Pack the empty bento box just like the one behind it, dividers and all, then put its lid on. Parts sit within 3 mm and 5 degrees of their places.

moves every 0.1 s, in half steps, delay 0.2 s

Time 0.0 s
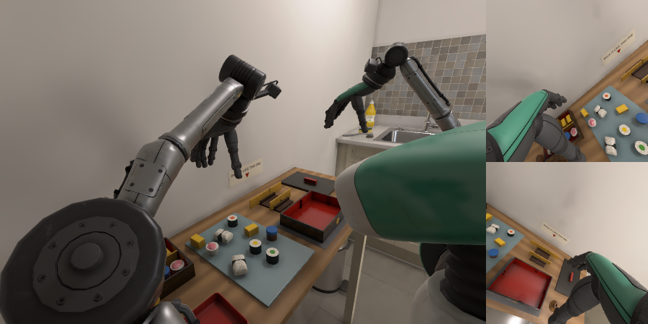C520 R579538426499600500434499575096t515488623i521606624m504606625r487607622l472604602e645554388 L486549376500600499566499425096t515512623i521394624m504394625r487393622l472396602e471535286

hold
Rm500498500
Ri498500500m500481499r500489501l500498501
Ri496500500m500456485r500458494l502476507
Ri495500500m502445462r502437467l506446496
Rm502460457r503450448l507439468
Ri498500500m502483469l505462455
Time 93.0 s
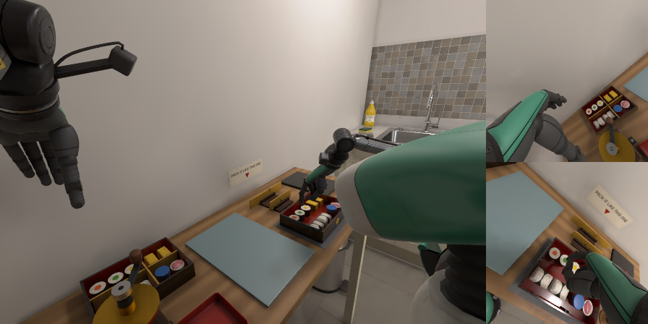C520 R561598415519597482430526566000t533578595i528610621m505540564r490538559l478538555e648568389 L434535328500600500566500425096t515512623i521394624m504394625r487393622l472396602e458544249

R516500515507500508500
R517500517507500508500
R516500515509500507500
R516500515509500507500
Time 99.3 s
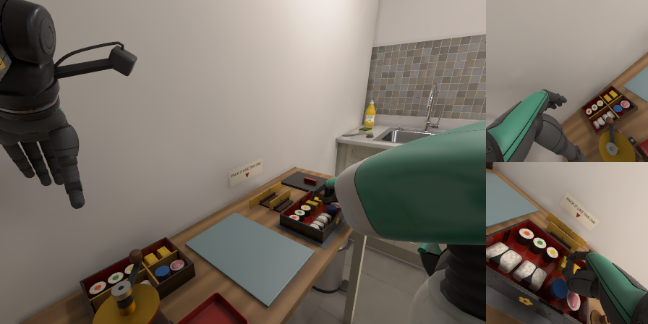C520 R575611432487598512428483567000t533578595i528610621m505540564r490538559l478538555e669585367 L434535328500600500566500425096t515512623i521394624m504394625r487393622l472396602e458544249

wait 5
R500500500
R499502498
hold
R502502499
R503500503
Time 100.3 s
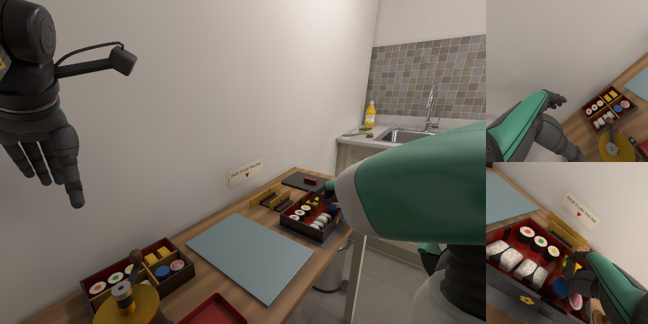C520 R575612432487598512428482567000t533578595i528610621m505540564r490538559l478538555e670585367 L434535328500600500566500425096t515512623i521394624m504394625r487393622l472396602e458544249

R503502503
R503502503
R503502503
R504500505
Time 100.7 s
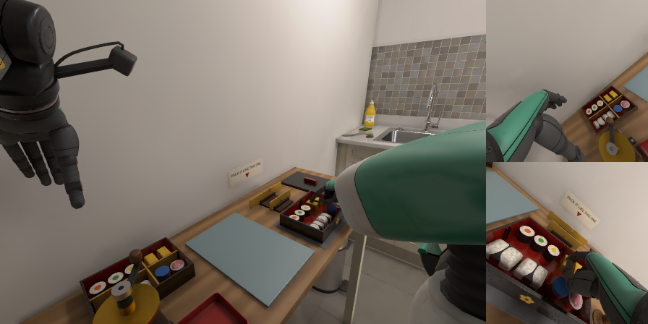C520 R575613432487598512428482567000t533578595i529610621m505540564r490538559l478538555e670585366 L434535328500600500566500425096t515512623i521394624m504394625r487393622l472396602e458544249

hold
Ri500499501
hold
hold
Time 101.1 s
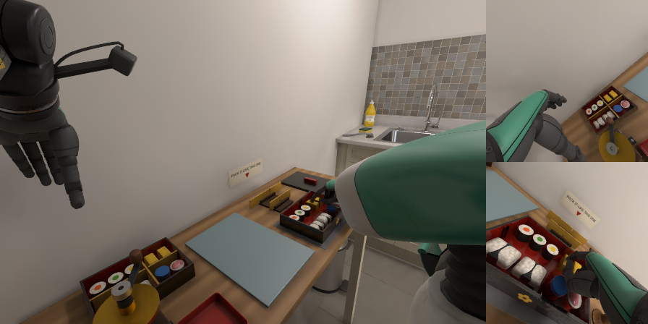C520 R576613433487598512428482567000t533578595i529610621m505540564r490538559l478538555e670585366 L434535328500600500566500425096t515512623i521394624m504394625r487393622l472396602e458544249

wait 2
R499500498
R497500497
R497502497
R497502499500500500500
Ri501500500
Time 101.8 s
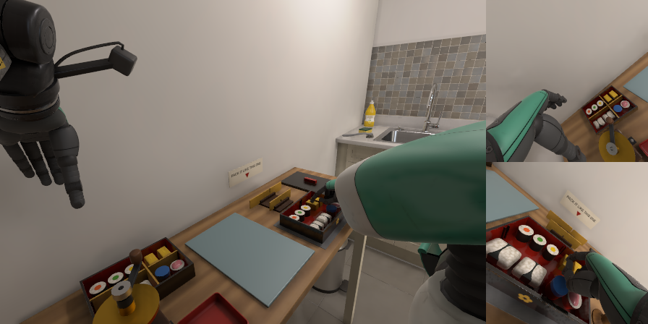C520 R575613432487598512428482567000t533578595i529610622m505540564r490538559l478538555e670585366 L434535328500600500566500425096t515512623i521394624m504394625r487393622l472396602e458544249

R500500500
hold
hold
R500484500
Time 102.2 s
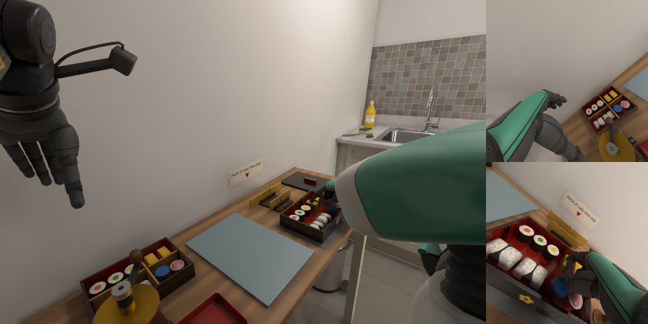C520 R575613432487598512428482567000t533578595i529611621m505540564r490538559l478538555e670585366 L434535328500600500566500425096t515512623i521394624m504394625r487393622l472396602e458544249

R500470500i500500499
R500460500i500499500
R499458498
R500456500
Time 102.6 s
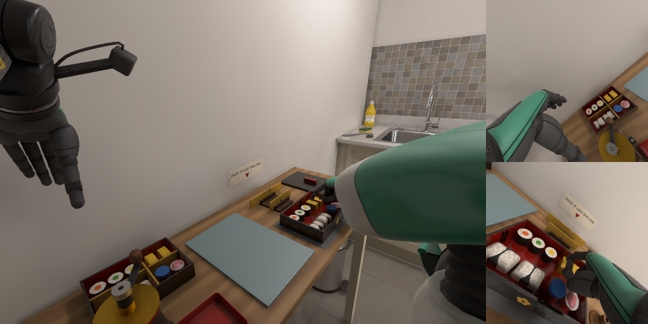C520 R575609432487598512428482567000t533578595i529610621m505540564r490538559l478538555e669584367 L434535328500600500566500425096t515512623i521394624m504394625r487393622l472396602e458544249

R500458500
R500470500
hold
hold
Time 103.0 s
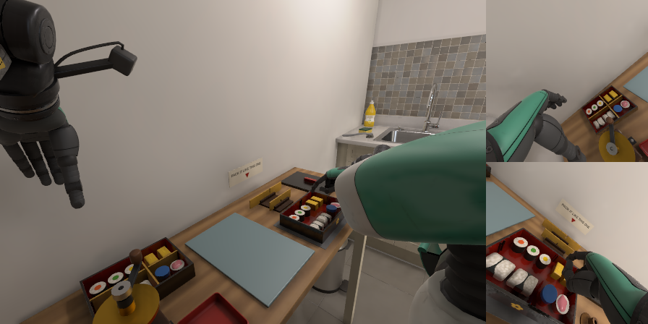C520 R575602432487598512428482567000t533578595i529610621m505540564r490538559l478538555e668583369 L434535328500600500566500425096t515512623i521394624m504394625r487393622l472396602e458544249

hold
Rt499498502i499500500
Rt498484516i498499501m500498512
Rt494457529i496498502m500510540r500500502l500500501
Rt489432528i496496503m500541557r500501503l500500502
Rt486429513i497497502m501564545r500502506l501500502
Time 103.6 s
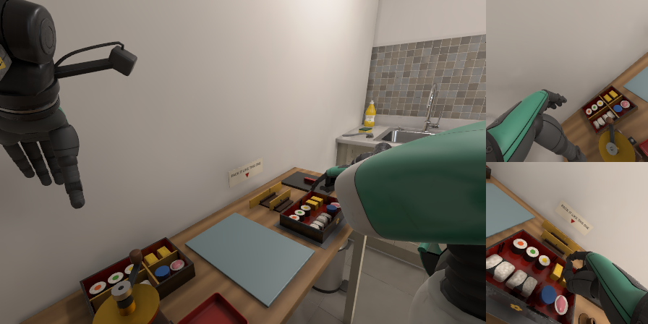C520 R575600432487598512428482567000t532574599i528609622m505539567r490538559l478538555e668583369 L434535328500600500566500425096t515512623i521394624m504394625r487393622l472396602e458544249

Rt487450500m501555520l501501503
Rt492474495m501530502r500501504l500501503
Rt497490497m501511499
Rr500501501
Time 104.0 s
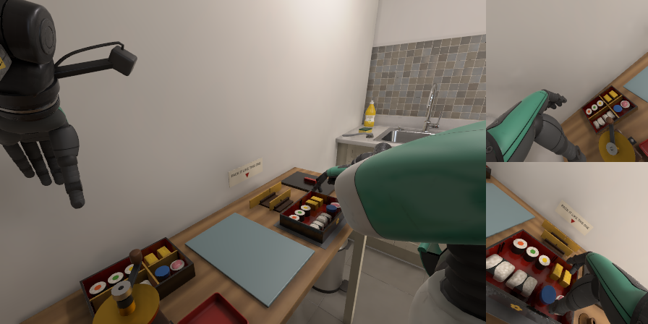C520 R575600432487598512428482567089t518497626i524606624m506596626r490539564l479538557e668583369 L434535328500600500566500425096t515512623i521394624m504394625r487393622l472396602e458544249

Rm500501500
hold
R494498502t500511501i500495501m500494500
R486494507t500517501i500489501m500488500
R475492513t500516501i500488501m500488500
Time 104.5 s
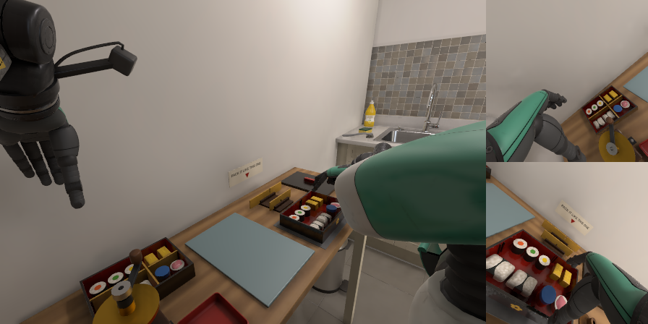C520 R575600432487598512428482567096t515488623i524606624m506606625r490540566l478539559e668583369 L434535328500600500566500425096t515512623i521394624m504394625r487393622l472396602e458544249

R466494519t500513500i500488500m500488500
R459498523499502498500t500514500i500489500m500488500
R456500525497502497500t500513500i500489500m500488500
R452500526497504497500t500512500i500489500m500488500
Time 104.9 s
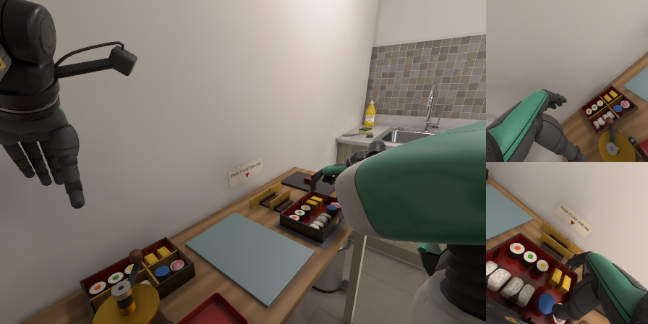C520 R571599435487598512428482567071t515506624i524592626m506593625r490540566l478539559e665580373 L434535328500600500566500425096t515512623i521394624m504394625r487393622l472396602e458544249

R452498526497504497500t500510500i500488500m500488500
R451498528499502496500t500508500i500488500m500488500
R450498527499502496500t500508500i500487500m500488500
R452500526497502497500
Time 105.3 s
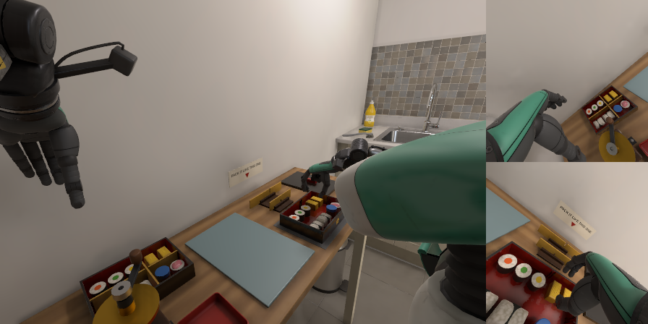C520 R563599439489599510429485569044t515520624i524579626m506579625r490540566l478539559e658575382 L434535328500600500566500425096t515512623i521394624m504394625r487393622l472396602e458544249

R452500526497502497500t500503499i499497499m500498499r500500499l501500499
R453500528497502497500t500499500i500497500m500498500r499500500l501500500e452474532
R453500528499504496500t500503500i500497500m500496500e451474528
R453496528499504498500t500502500e448476527
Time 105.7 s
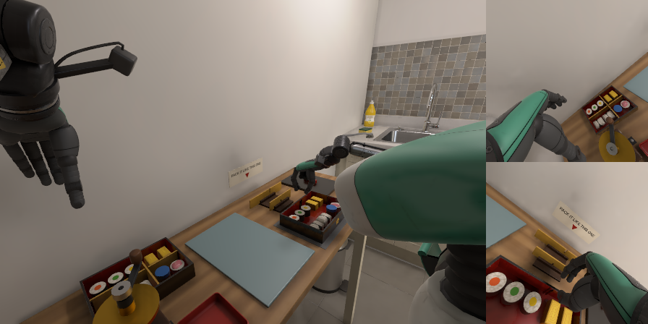C520 R551599445492599507430490570022t515529624i524565625m506566625r490540566l478539559e648571390 L434535328500600500566500425096t515512623i521394624m504394625r487393622l472396602e458544249

R452500526499502496500t500499500m500499500e446480526
R450498527497502497500t500503499i500497499m500499499r500500499l500500499
R450498527497502497500t500501500i500499500m500499500r501500500l500500501
R452500526497504497500i500499500m500499500l500501500
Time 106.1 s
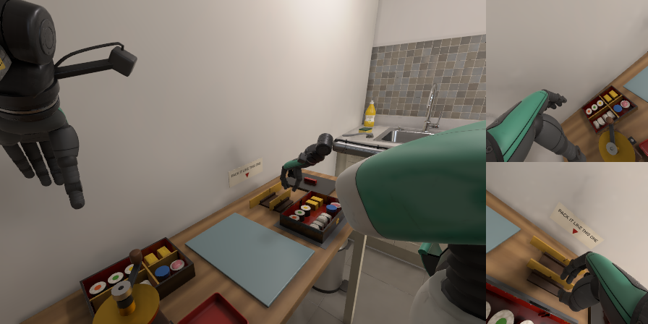C520 R542599451495600505431493572017t515530624i524562625m506562625r490540566l479539559e637566396 L434536328500600500566500425096t515512623i521394624m504394625r487393622l472396602e458544249

R452500526t500501500i500499500m500499500r500500498l500501499
R452500526499502498500i500501500m500500501r499500500l501500500
R453502528497502497500t500502500i500499500m500499500
R456504526t500502500r500500499l500500499
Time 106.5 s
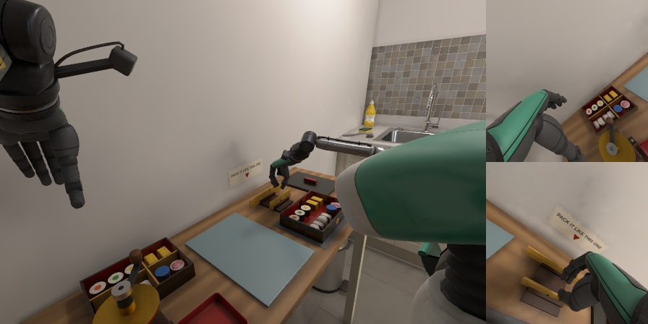C520 R532599456497600503432496573015t515531624i524561625m506561625r490540565l479540559e625563399 L434535328500600500566500425096t515512623i521394624m504394625r487393622l472396602e458544249

R459506523499502498500t500500501i500501500m500501500r500500501l500500501e444492505
R468508518499502498500m500501500l500500501e456490501
R477510513e468498501
R488510507
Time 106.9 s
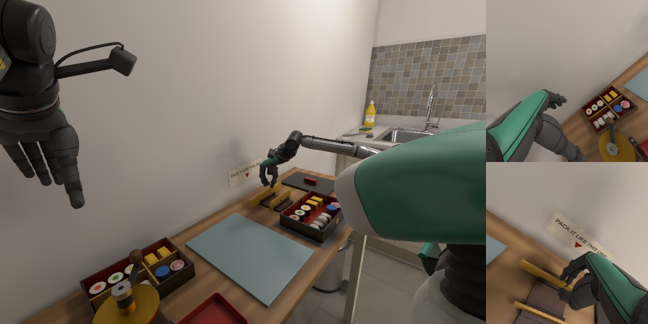C520 R522600461499600500433499574013t515533624i524560625m506561625r490540565l479539559e612562401 L434536328500600500566500425096t515512623i521394624m504394625r487393622l472396602e458544249

hold
hold
hold
R500500500
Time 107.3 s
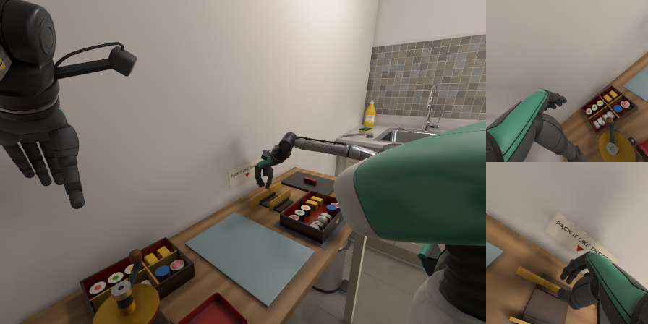C520 R519602463500600500433500574015t515532625i524562625m506562625r490540566l479539560e608562401 L434536328500600500566500425096t515512623i521394624m504394625r487393622l472396602e458544249

R503508501
R508520504500502500500
R510530503
R506530500
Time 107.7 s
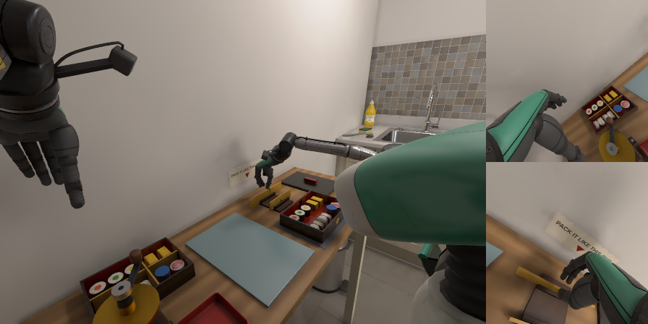C520 R519603463500600500433500574015t515532625i524562625m506562625r490540566l479539560e608562402 L434535328500600500566500425096t515512623i521394624m504394625r487393622l472396602e458544249

R502522499
hold
R500502500
hold
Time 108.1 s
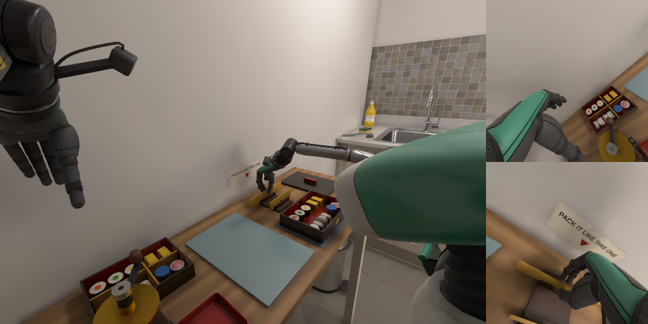C520 R520608464500600500434500575015t515532625i524562625m506562625r490540566l479539560e609564402 L434535328500600500566500425096t515512623i521394624m504394625r487393622l472396602e458544249

hold
Rt500506500i500495500m500495500
hold
Rt500506500i500495500m500495500
Rt500506500i500495500m500495500
Rt500506500i500495500m500495500
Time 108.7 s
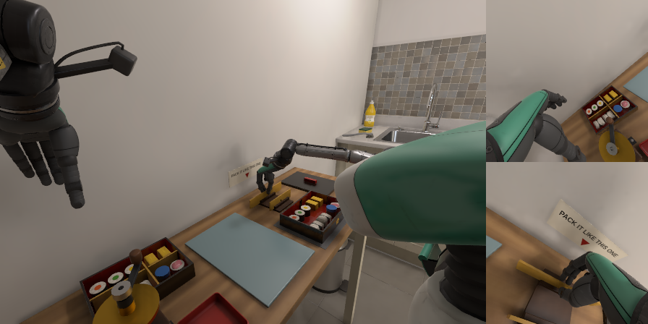C520 R520609464500600500434500575007t515536625i524558625m506558625r490540566l479539560e609564402 L434535328500600500566500425096t515512623i521394624m504394625r487393622l472396602e458544249

Rt500502500i500495500m500500499
Rt500506497i499499499m500498498r500500499l500500499
Rt500509497i499498499m500496498r500500497l500500497
R500486500l501500497
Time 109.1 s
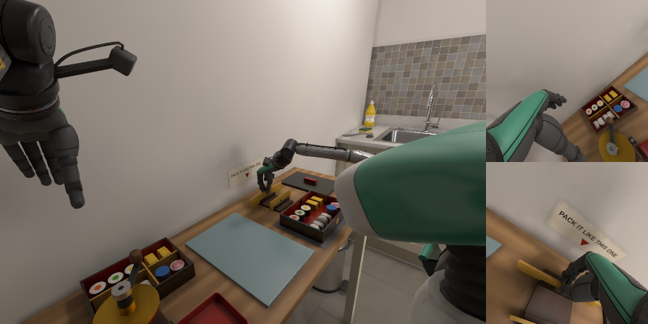C520 R520608464500600500434500575001t515539626i524554626m507556626r490540566l479539560e609564402 L434535328500600500566500425096t515512623i521394624m504394625r487393622l472396602e458544249

R502458499t501508498i499497499r500500497
R511434490r500500497l501501498
R531426469
R553442451r500501497l500500498e566478489 Le500498500
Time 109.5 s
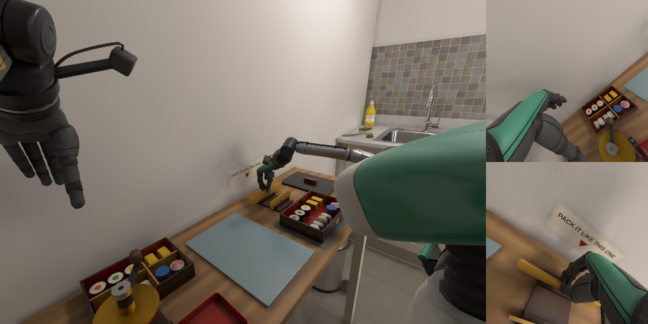C520 R520605464500600500434500575000t515540625i524555626m507556626r490540563l479539557e609563402 L434536328500600500566500425096t515512623i521394624m504394625r487393622l472396602e458545249

R569468437l500500498e588490483
R576490428e597506480
R579500425e596520476
R579500425e590524472
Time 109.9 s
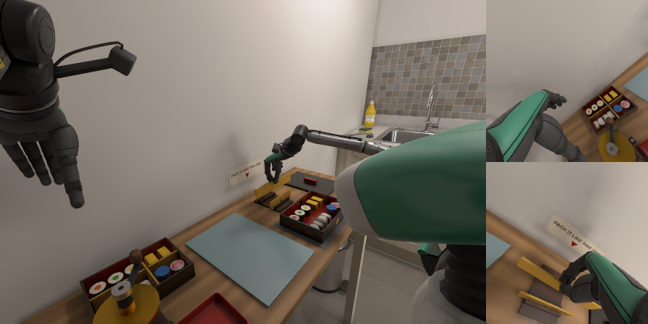C520 R527595457500600501434499575000t515540625i524555626m507555626r490541560l479540555e621559400 L433535328500600500566500425096t515512623i521394624m504394625r487393622l472396602e458544249

R579502425e586530467
R577500425e580530462
R577502425
R568506435
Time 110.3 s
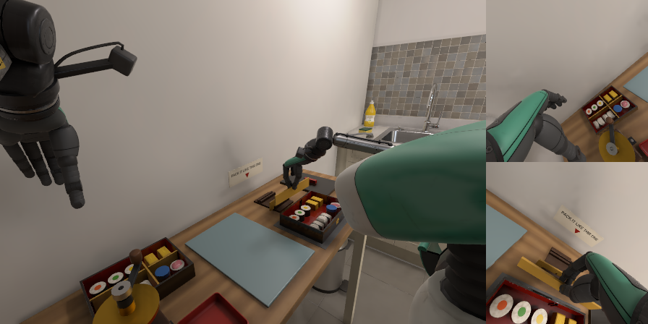C520 R543594442500600501434499575000t515540625i524555626m507555626r490541560l478540554e640564394 L434535328500600500566500425096t515512623i521394624m504394625r487393622l472396602e458544249

R552512449
R531510469
R516506486
hold
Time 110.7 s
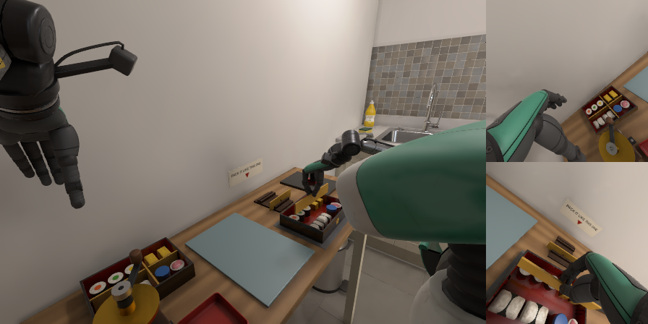C520 R559595428499600501434499575000t515540625i524555626m507555626r490541560l478540554e653571386 L434535328500600500566500425096t515512623i521394624m504394625r487393622l472396602e458544249

R499500498
hold
R499500498502496499500
R499504496510488498500
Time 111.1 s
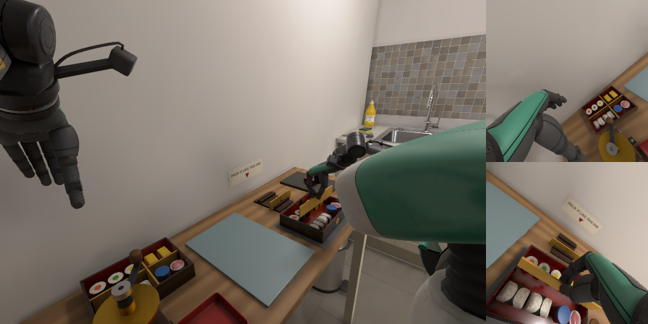C520 R561596426500600501434500575000t515540625i524555626m507555626r490541560l478540554e655572384 L434535328500600500566500425096t515512623i521394624m504394625r487393622l472396602e458544249

R499510496512486498500
R499514496
R499514498
R499510496
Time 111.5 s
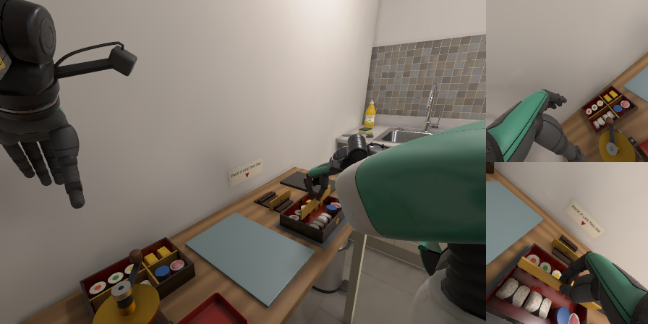C520 R560598425501600506429496570000t515540625i524555626m507555626r490541560l478540554e656573384 L434535328500600500566500425096t515512623i521394624m504394625r487393622l472396602e458544249

R499506496499500503500
R499506498
R501510502497500503500
R501514502495500504500
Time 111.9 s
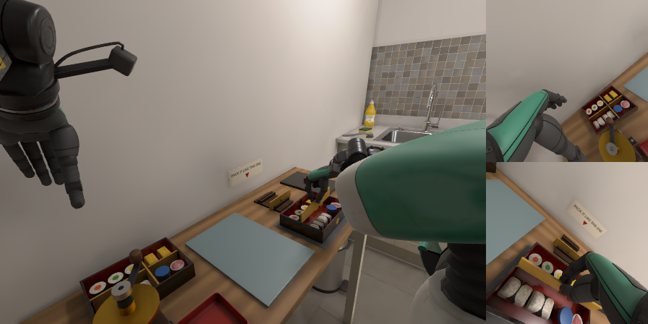C520 R560599425501600506429496570000t515540625i524555626m507555626r490541560l478540554e657574383 L434535328500600500566500425096t515512623i521394624m504394625r487393622l472396602e458544249

R500514500
hold
hold
hold
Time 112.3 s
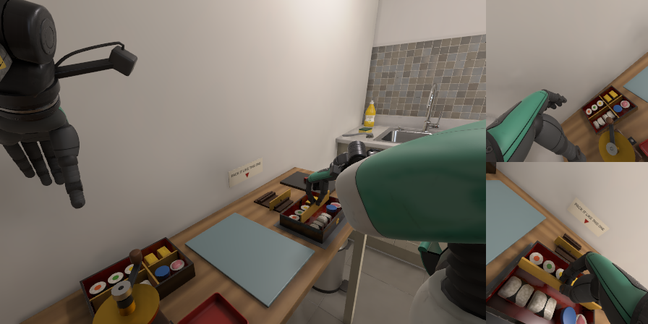C520 R560602425498600503429496570000t515540625i524555626m507555626r490541560l478540554e658574383 L434535328500600500566500425096t515512623i521394624m504394625r487393622l472396602e458544249

R502510499503500501500
R502520499504502501500
R502526499
R500522500
R500518500
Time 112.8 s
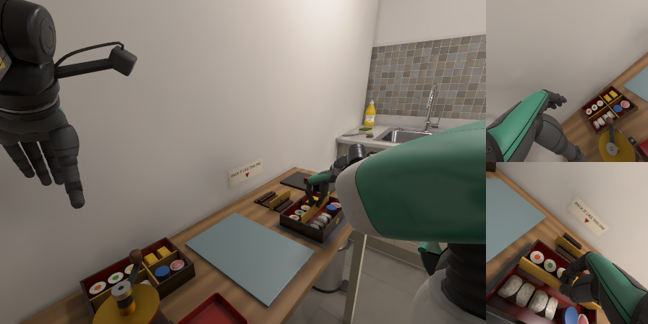C520 R560604425498600504429495570000t515540625i524555626m507555626r490541560l478540554e658575382 L434535328500600500566500425096t515512623i521394624m504394625r487393622l472396602e458544249

R500510500
R502504499
hold
hold
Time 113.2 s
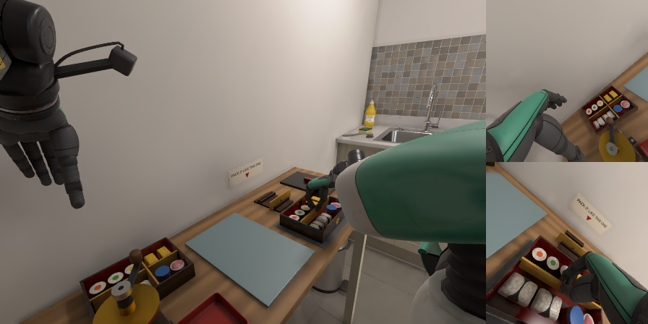C520 R560608425498600506430495571000t515540625i524555626m507555626r490541560l478540554e659576381 L434535328500600500566500425096t515512623i521394624m504394625r487393622l472396602e458544249

hold
R499500498t501504499i500498499m499498499
Rt499500500i500499500m500499500
Rt500499500i500501500m500501500
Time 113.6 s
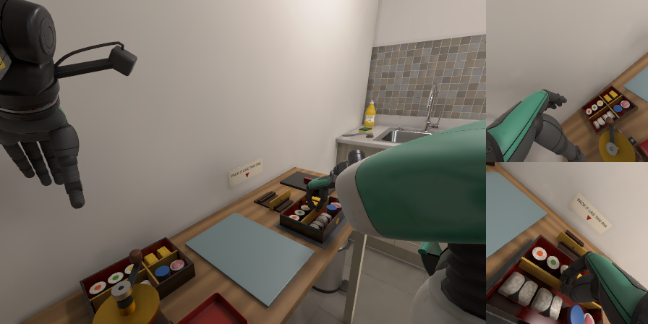C520 R560608425498600506430495571000t515540625i524555626m507555626r490541560l478540554e659576381 L434535328500600500566500425096t515512623i521394624m504394625r487393622l472396602e458544249

Rt500498500i500502500m500502500
Rt500498500i500503500m500503500
Rt500497500i500503500m500503500
Rt500496500i500503500r500500502l500500502
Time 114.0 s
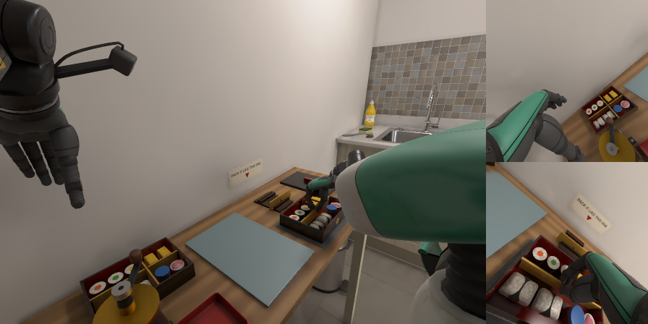C520 R560608425498600505430495571003t515538625i524556626m507557626r490541560l478540554e659576381 L434535328500600500566500425096t515512623i521394624m504394625r487393622l472396602e458544249

Rt500497499r500499503
Rr500498503
Rr500499503l500500502
R500492500i500499500
